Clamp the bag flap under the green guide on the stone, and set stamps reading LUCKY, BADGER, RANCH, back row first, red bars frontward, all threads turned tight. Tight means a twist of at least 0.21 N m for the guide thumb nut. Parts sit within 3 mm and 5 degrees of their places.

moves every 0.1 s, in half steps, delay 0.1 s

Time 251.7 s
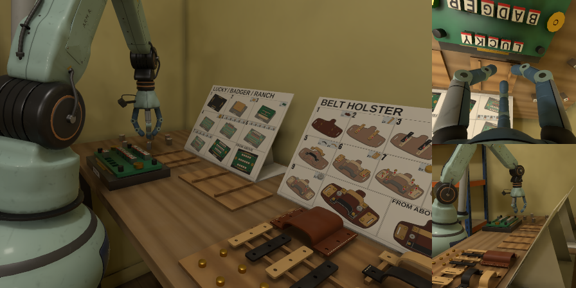C515 R443550485500600503472497596030t500477647i520512646m480511647e440434415

R473502624510520500500
R471500625511522501500
R471500625511522501500
R474500625511520501500
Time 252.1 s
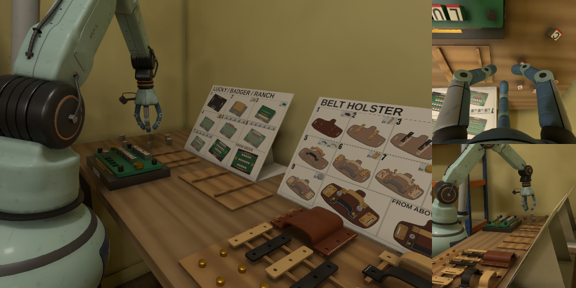C515 R438550508501600508485492599031t500476647i520512646m480511647e437444431

R472500627511520501500
R472502627513520503500
R473508621513520503500
R477522610511518501500
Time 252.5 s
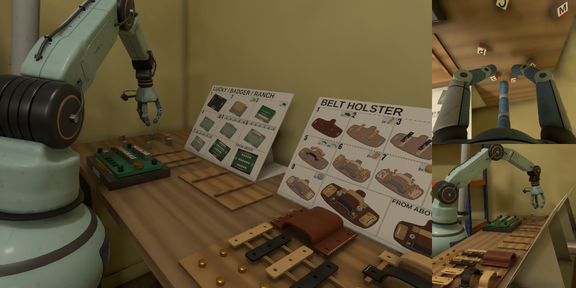C515 R431550536502599515501485599031t500476647i520512646m480511647e432461447

R484538591508514501500
R492544556
R498542525
R501524507
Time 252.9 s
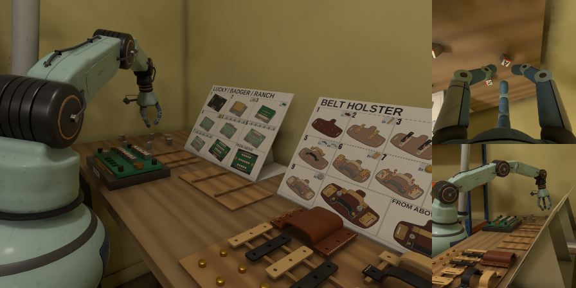C515 R427557559503598520513480597031t500476647i520512646m480511647e427485460

R501510502503500500500
hold
hold
hold
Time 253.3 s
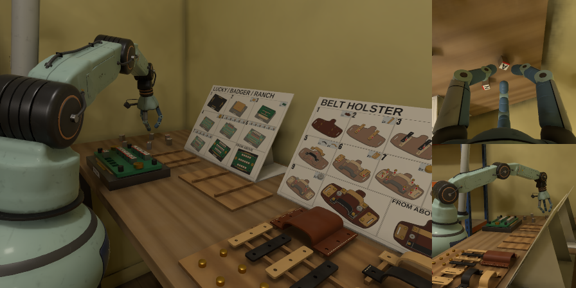C515 R427561560503598521513478597031t500476647i520512646m480511647e427487460

R500518503500502500500
R499538508t500505500i496498500m505497500
R500546510500502500500
R499540508500502500500t500505500i496498500
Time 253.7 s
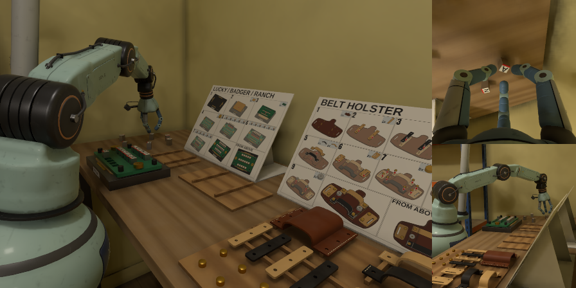C515 R427564560503598521514478597029t500477647i520512646m481511647e427490461

R500524503t500505500i496497500m505497500
Rt500505500i501500500m501500500
R500502500t500505500i501500500
Rt500501499i498499499m503499498
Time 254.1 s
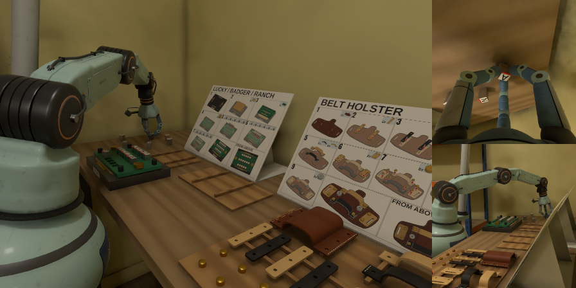C515 R427570561503598521515478597020t500484647i517510647m484509648e426495463

Rt500503498i492496497m508495496
Rt500505497i488494495m512493495
Rt500508496i487493494m513493494
Ri488494494
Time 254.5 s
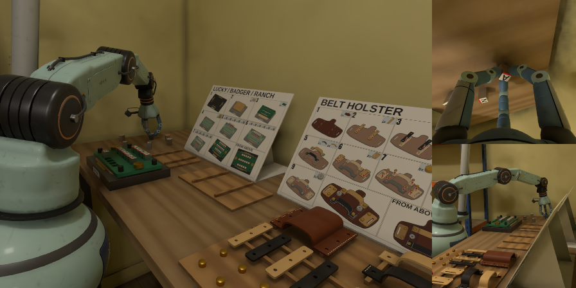C515 R427570562503598521515478597017t500485646i516509646m485508647e426495463

Rm513495494
R499500498
hold
Ri488495495
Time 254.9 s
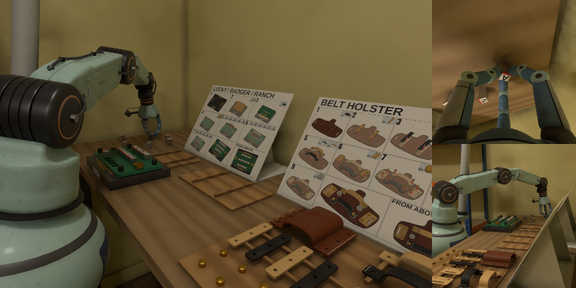C515 R427570561503598521515478597016t500486646i516508646m486507647e426495463

hold
hold
R499480496
R498456491
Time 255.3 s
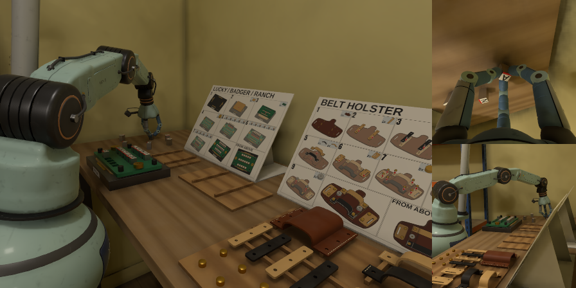C515 R427570561503598521515478597016t500486646i516508646m486507647e426494462

R497428487
R496414483
R497424484i487496494m513496494
R498448488
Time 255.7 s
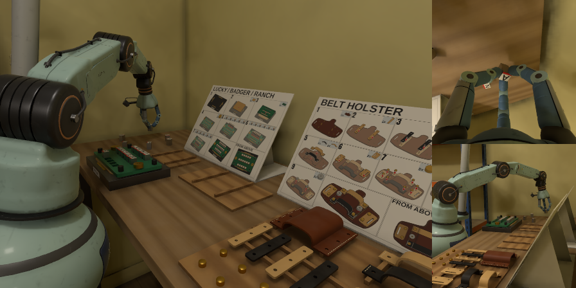C515 R426556559503598522515478596016t500486646i516508646m486507647e427483459

R501476494
R502494499
R500500500500502500500
R500500500
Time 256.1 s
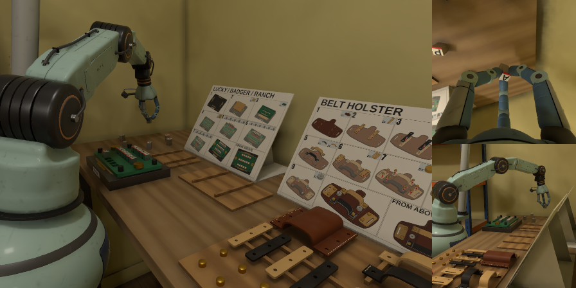C515 R426549557503598521515478597016t500486646i516509646m486507647e427479457

hold
B500500501
B499498510
B497495525
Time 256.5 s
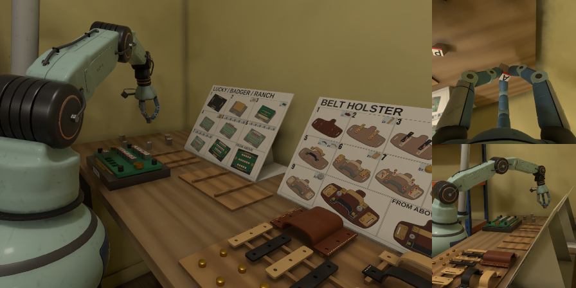C515 R425549557503598521515478596016t500486646i516509646m486507647e426479457

Rt500506498m514496494 B496492542
B495490555
B494489562
Rt500504498i488496495m512497495 B494489564
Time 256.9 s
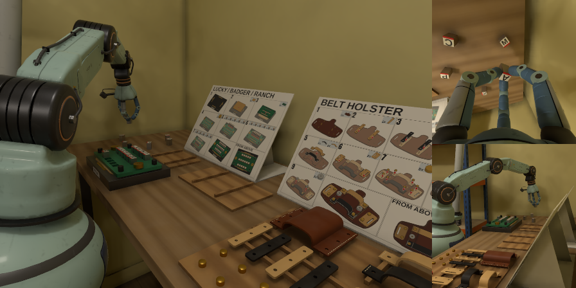C515 R400549550500598522502478598016t500487646i516509646m486508647e417479453

Rt500503499i490497496m510498496 B495490559
Rm511498495 B496491549
Ri489497495 B497494533
Rt500503498 B498497517
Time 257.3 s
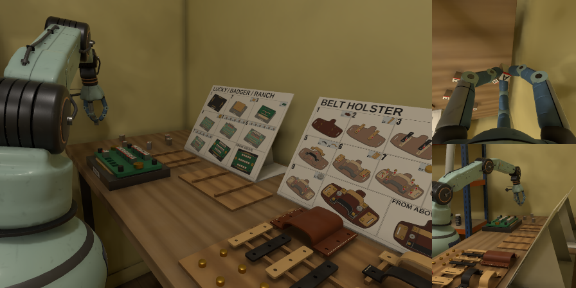C515 R373549539497598522487478597016t500486646i516509647m486508647e403479444

hold
hold
hold
hold
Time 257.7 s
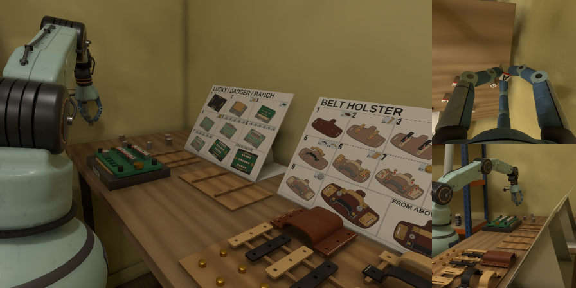C515 R369549537496598521484478596016t500486646i516509647m486508647e401479443

hold
hold
hold
R512500483500496500500
R525500458500492500500
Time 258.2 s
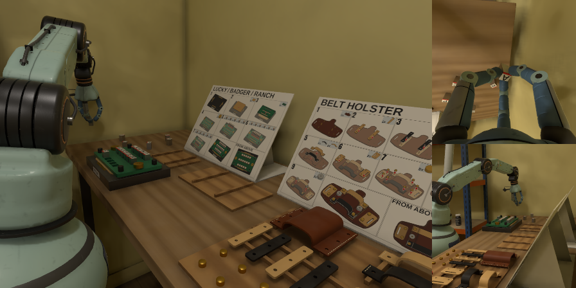C515 R369549537496598521484478596016t500486646i516509647m486508647e401479443

R544498427500488500500i488496494m512497495
R559498405498484501500t500504498i487496493m513497494
R566498391497482500500t500505498i486495493m514496494
R571500385497480500500i486496494
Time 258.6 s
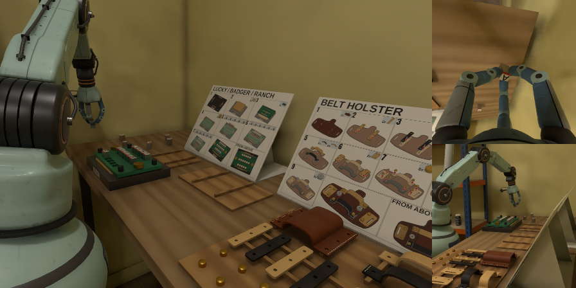C515 R377549523494597522475478594016t500486646i516509646m486508647e410459433

R571502385497480500500i487496494
R571502385497480500500
R569502383497478500500
R571500385497480500500
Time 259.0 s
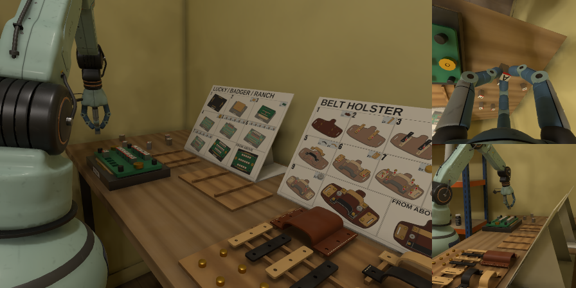C515 R393549497491597521462477590016t500486646i516509646m486508647e421440416

R570500387497480500500
R567502390496480498500
R557506406496484498500
R546510423499486498500m514497493
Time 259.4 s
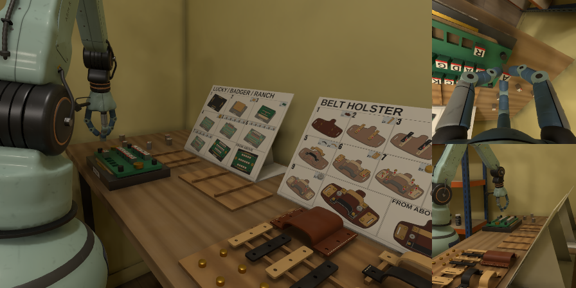C515 R408550472488597519448478583016t500486646i516509646m486508647e431430399

R532520445499490498500
R522530464497492500500t500503499i488497495m513498495
R510536484t500502499i489498495m511498495
R500538500i490498496m511498496
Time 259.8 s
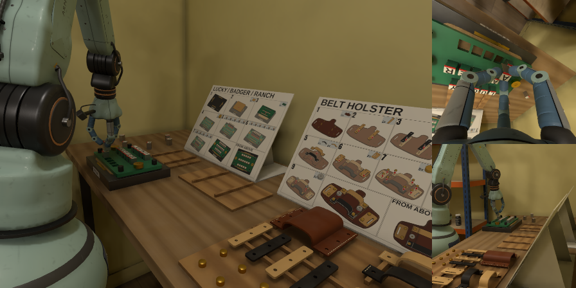C515 R416554459487598518441478578016t500486646i516509646m486508647e434428392

R497524503i489497495m511498495
Ri488496495m512498495
R500500500
hold
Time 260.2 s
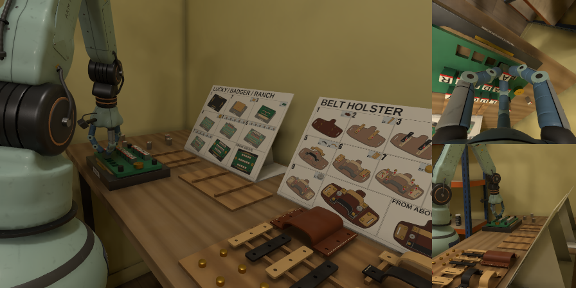C515 R416559459487598517441478578016t500486646i516509646m486508647e434429397

Ri488497495
hold
hold
R502500499
R503500497
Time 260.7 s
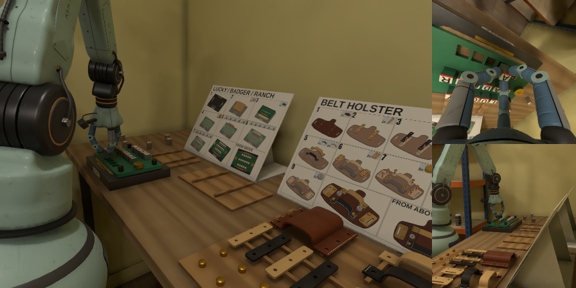C515 R416559459487598517441478578016t500486646i516509646m486508647e434429397

R503500497500502500500
R502502499t500502499
R500506500
R498510501
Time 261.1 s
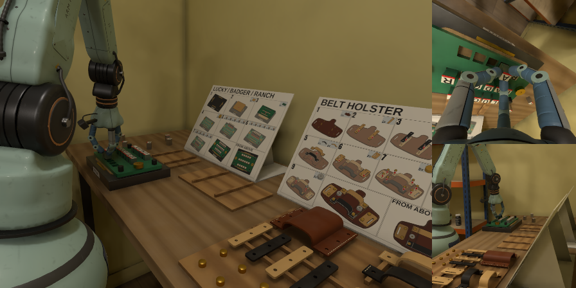C515 R416559459487598517442479578016t500486646i516509646m486508647e434429397

R500514500
R500514500
R500508500
hold
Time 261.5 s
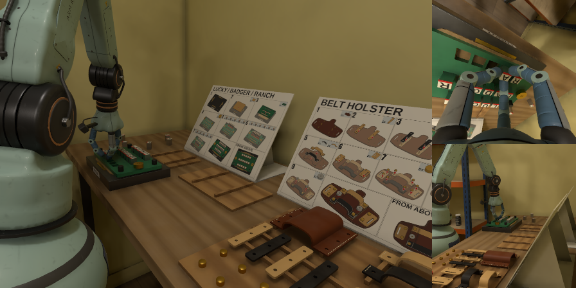C515 R416562459487598517442479578016t500486646i516509646m486508647e434430399

Ri489497495m512497495
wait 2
Rt500501500i494498498m506499498
Rt500500501i499500500m501500500
R501502502t500498500i502501500m498501500
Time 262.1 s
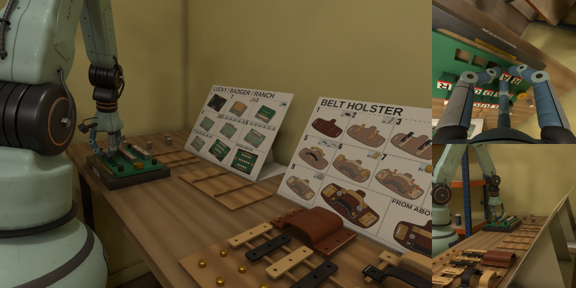C515 R416562459487598517442478578017t500486646i516509646m486508647e434430399

Rt500496500i503502500m496502500
hold
R500500500
Rt500498500
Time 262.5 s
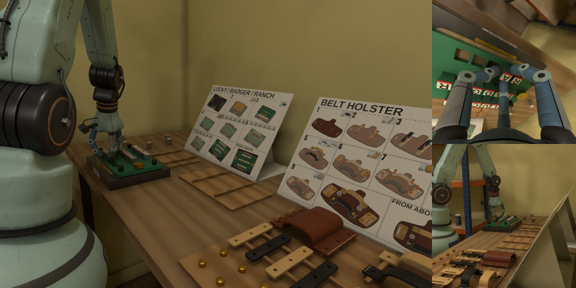C515 R416563459487598517442479578025t500482646i519511647m482510647e434431399

Rt500498500i499499500
Rt500498500
Rt500498500
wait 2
R502476496
R506452492
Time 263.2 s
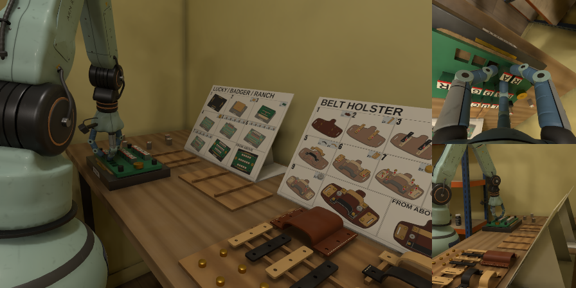C515 R416562459487598517442479578026t500479646i519510647m481510647e434431399

R507444489
R506450492
R505472496
R502490499
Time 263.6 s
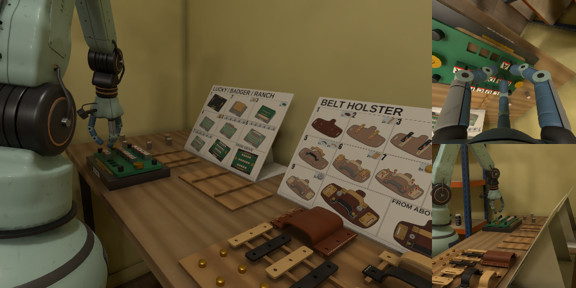C515 R418551457487598517442478578026t500479646i518510647m481510647e434426389

Rm500500499
hold
B500500499
B501501490
B503504475
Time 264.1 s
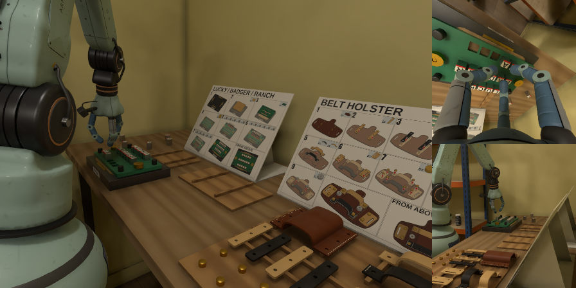C515 R418550457487598517442478579026t500479646i518510647m482510646e434426388

B505506458
B507508446
B508509439
B508509436
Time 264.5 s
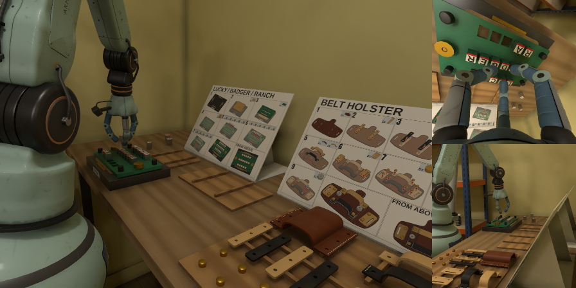C515 R430550461489598519453478586026t500479646i518510647m482510646e437426390

B507508440
B506507450
B504505464
B502503481
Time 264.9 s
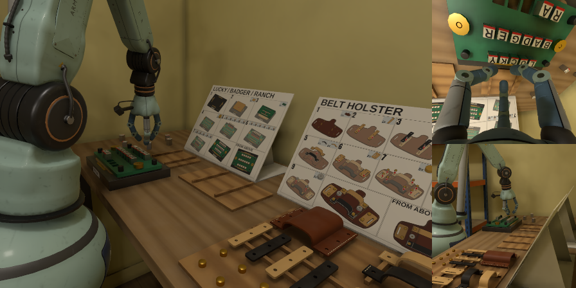C515 R447551465493598520468478592026t500479646i518510647m482510646e441426394

hold
hold
hold
hold
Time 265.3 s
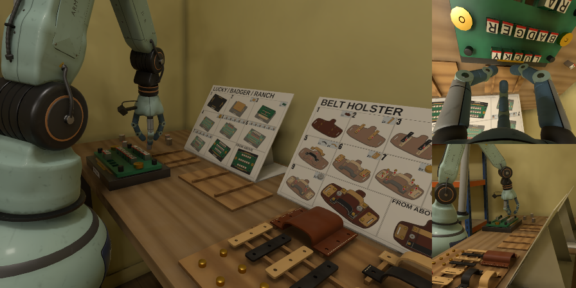C515 R449550465493598520470478593026t500479646i518510647m482510646e442426394

R501500504500498500500t500498500i501501500m499501500
R498500520500490497500i502502500m498502500
R497500541501478494500t500498500
R498500577502458490500i501501500
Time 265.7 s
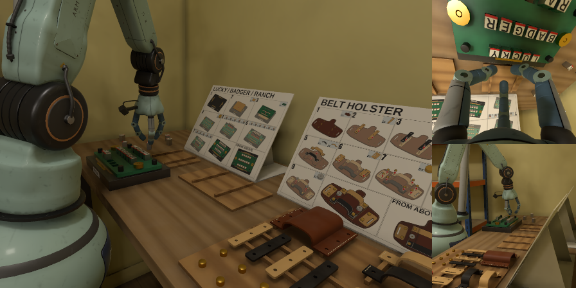C515 R448550468493598520465479591029t500477646i519511647m481511646e442427395

R497500606504442486500
R495502623503434485500
R495502629502428483500
R495500636503426482500
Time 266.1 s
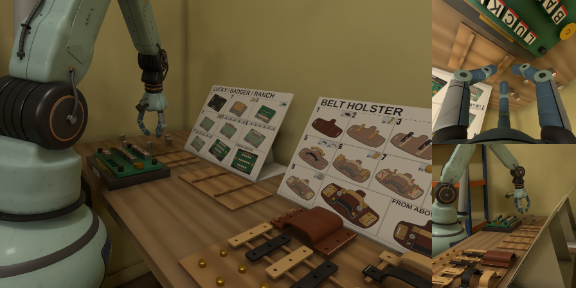C515 R448550491495598519427484566031t500477646i520512647m480512646e443433411

R495500636504426483500
R494500637503424482500
R495500636502426483500
R495502636502426483500
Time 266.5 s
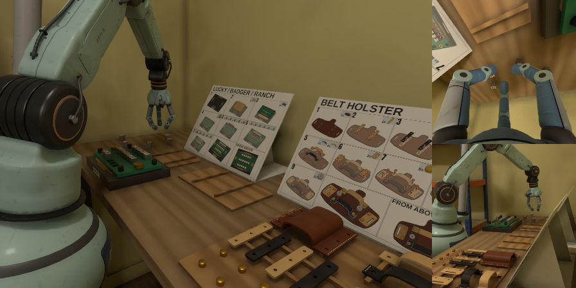C515 R447550521497598517401495514031t500477646i520512647m480512646e442446432

R497506632502428483500
R496520620501436486500
R496536599502448490500
R500544560502470493500
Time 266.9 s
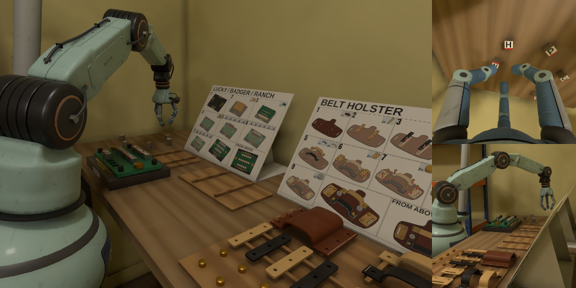C515 R446553549500599516407505464031t500477646i520512647m480512646e439471452

R502544527
R502526509
R501510502
hold
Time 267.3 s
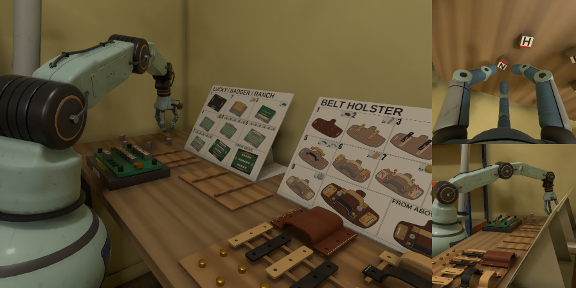C515 R446560554500599516411508456031t500477646i520512647m480512646e438487459

hold
hold
R501510502500498497500
R501522504501498494500
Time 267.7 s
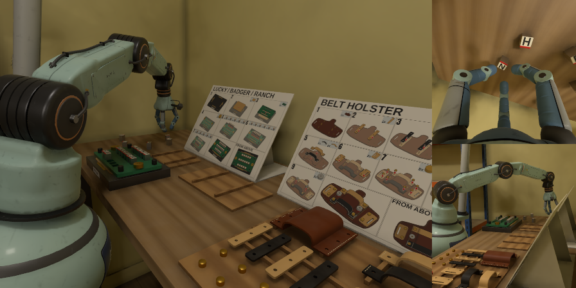C515 R446561554501599517410508456031t500477646i520512647m480512646e438486459

R502532506499498493500
R504538507498496491500t500505500i496497500m504498500
R504534507498496491500
R501524504499498493500t500505500i495497500m504498500
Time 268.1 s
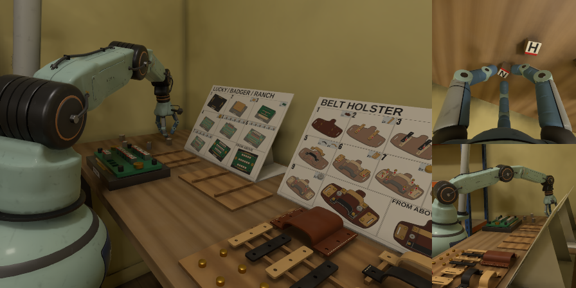C515 R447568556506599516412513454027t500479646i519511647m481511646e436491460

R500512503499498496500t500505500i495497500m504497500
Rt500505500i498499500m504497500
Rt500505500i500500499m499500500
Rt500502499i494497497m504498498
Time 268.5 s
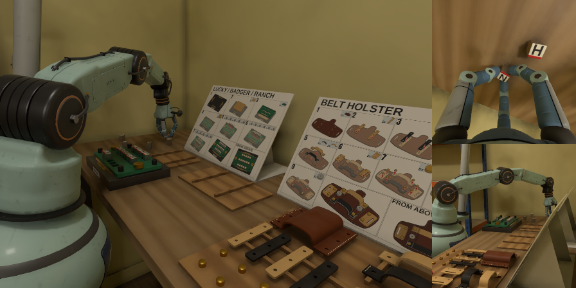C515 R447570556508599515413515453020t500484647i516509647m483509647e435495461

Rt500504497i489495495m509496495
hold
R499498498i492496496
R499480496
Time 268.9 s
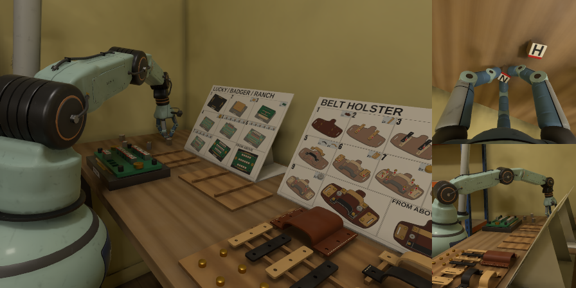C515 R447570556508599515413514453017t500485646i514507646m484508646e435495461

R498456494i492497497
R494430489
R491414486i491498497m509498497
R494424489
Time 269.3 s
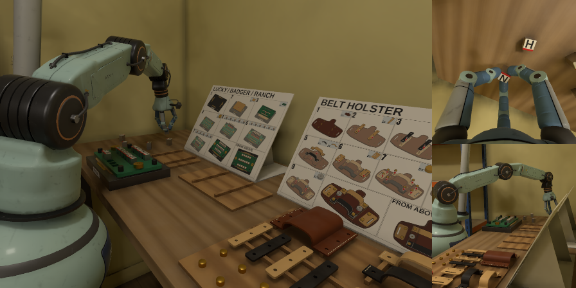C515 R446559554508598515413515453017t500485646i515507646m484508646e435488460

R496450493i491498496
R497476497
hold
R500500500
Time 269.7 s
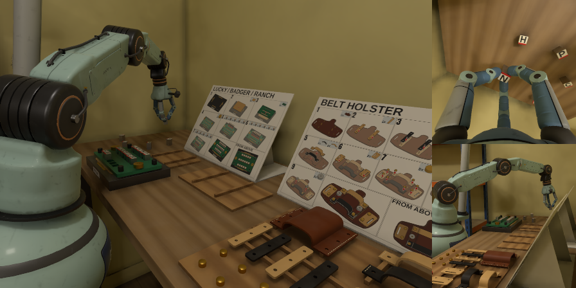C515 R445549553508598515413515453017t500486645i515507646m484509646e435481457

hold
R500500500 B500500501
Rm509497496 B499499508
B498498522
Rm510497496 B497496537
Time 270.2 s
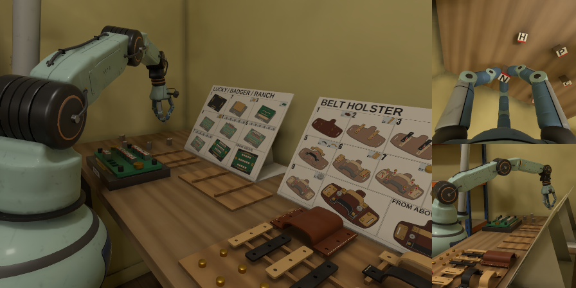C515 R442549553508599515414514451017t500486645i515507646m484509646e434481457

Ri490498496 B496494550
Rt500502499 B495493560
B495493566
B495492570
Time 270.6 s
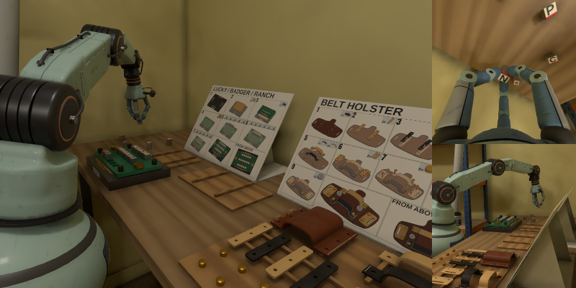C515 R412549549505599516423514438017t500485645i515507646m484509646e421481454

B495492570
B495493564
B495494557
B496495546
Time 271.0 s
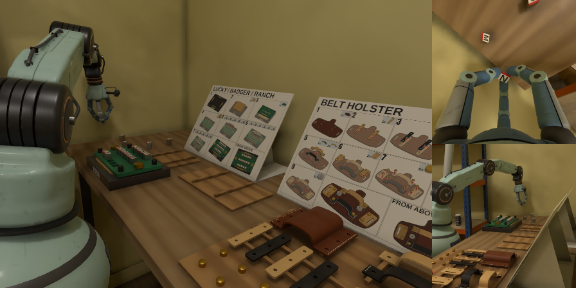C515 R376549537502598517437515423017t500485645i515507646m484509646e404481446

B497496532
B499498517
hold
hold
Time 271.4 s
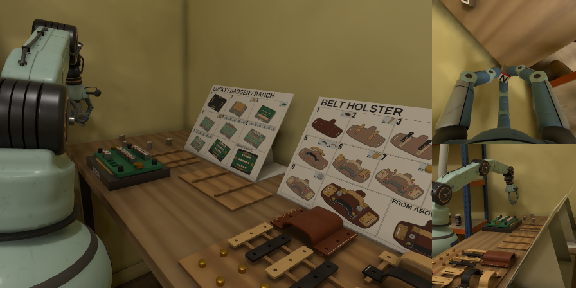C515 R362549530501598517444515418017t500485645i515507646m484509646e396481441

Rm511498496
hold
Rt500501500
Rm511497495
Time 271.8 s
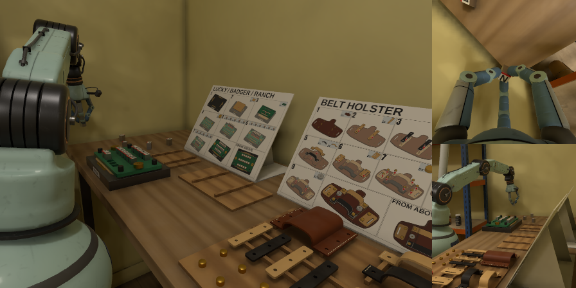C515 R362549531501599517444515419017t500485645i515507647m484509646e397481441

hold
hold
R510500487498510501500i489499495
R521500469498522501500
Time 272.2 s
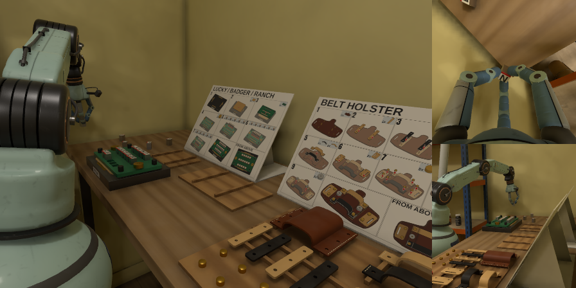C515 R362549531500599517444515419017t500485646i515507647m485509646e396481441

R539496447497538503500t500502499
R552498428495550504500t500503499i488498495m512497495
R564498414494562502500t500504498i487497494m513496494
R572500405494570502500t500504498i486497494m514496494
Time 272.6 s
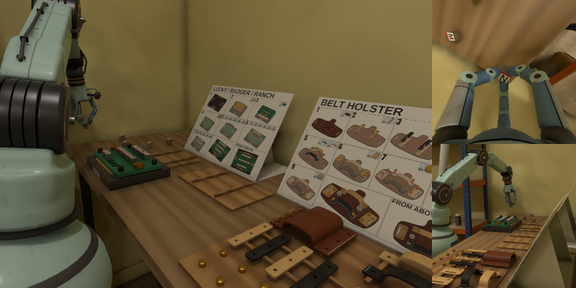C515 R372549518503599514420511441017t500485646i515508646m485509646e403465435

R572500402493572501500
R572500399494572499500m513497494
R572500399496572498500i487498494
R573500400495574497500
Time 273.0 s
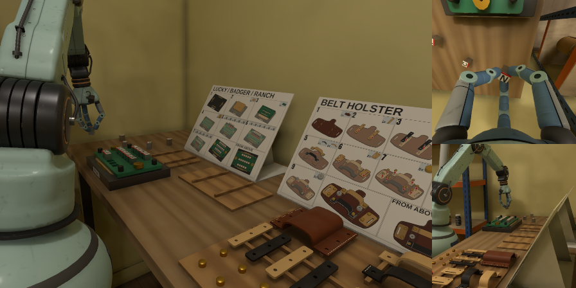C515 R388550495508599508401509492016t500486645i514508646m485509646e412448423

R572500402496574495500
R573500400496572495500
R570500403498570494500
R567500408498568491500
